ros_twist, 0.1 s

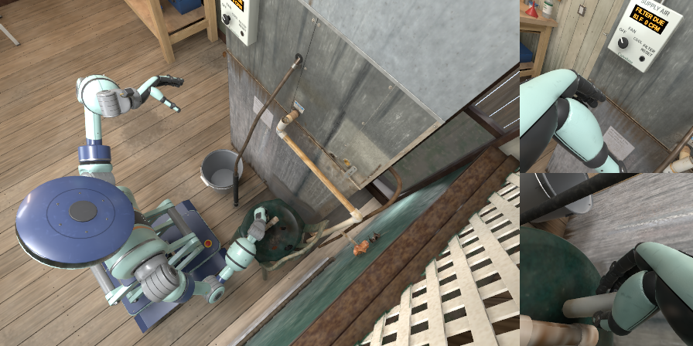R 584 -218 493, 49 -23 -84, 40 92 -2, 19, tips 15 29 124, 24 63 126, 6 63 125, -10 43 56. L 458 202 1187, 69 -52 -51, -61 -79 -1, 96, tips 15 12 123, 21 -106 124, 4 -106 125, -13 -107 122. Camera 244 -409 1973, 30 26 -92, 77 -63 7

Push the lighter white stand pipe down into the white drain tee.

right_twist: {linear: {x: -0.001, y: 0.000, z: 0.067}, angular: {x: 0.00, y: 0.00, z: 0.00}}
right_gripper: {position: 0.004}
right_thumb: {thumb_x: 0.000, thumb_y: 0.000, thumb_z: 0.000}
right_index: {index_x: 0.000, index_y: 0.000, index_z: 0.000}
right_middle: {middle_x: 0.000, middle_y: 0.000, middle_z: 0.000}
right_ring: {ring_x: 0.000, ring_y: 0.000, ring_z: 0.000}
left_twist: {linear: {x: 0.000, y: -0.004, z: 0.064}, angular: {x: 0.00, y: 0.00, z: 0.00}}
left_gripper: {position: 0.096}
left_thumb: {thumb_x: 0.000, thumb_y: 0.000, thumb_z: 0.000}
left_index: {index_x: 0.000, index_y: 0.000, index_z: 0.000}
left_middle: {middle_x: 0.000, middle_y: 0.000, middle_z: 0.000}
left_ring: {ring_x: 0.000, ring_y: 0.000, ring_z: 0.000}
